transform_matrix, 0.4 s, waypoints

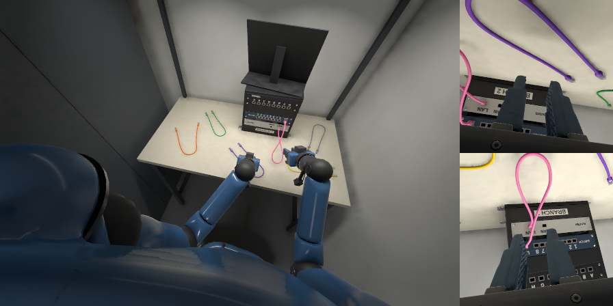R 592 -93 160, 73 31 -61, -39 92 0, 26. L 560 70 73, 74 3 -68, -4 100 -1, 26. Base. Camera 99 23 742, 56 19 -81, 32 -95 0
right matrix: -0.564 -0.391 0.727 0.592 -0.239 0.920 0.309 -0.093 -0.790 0.000 -0.613 0.160; gripper: 0.026
left matrix: -0.675 -0.043 0.736 0.560 -0.033 0.999 0.028 0.070 -0.737 -0.005 -0.676 0.073; gripper: 0.026
base: 0.000 0.000 0.000

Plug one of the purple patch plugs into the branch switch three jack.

right matrix: -0.512 -0.551 0.659 0.635 -0.338 0.834 0.435 -0.057 -0.790 0.000 -0.614 0.182
left matrix: -0.623 -0.484 0.615 0.580 -0.344 0.875 0.340 0.112 -0.703 0.000 -0.712 0.076
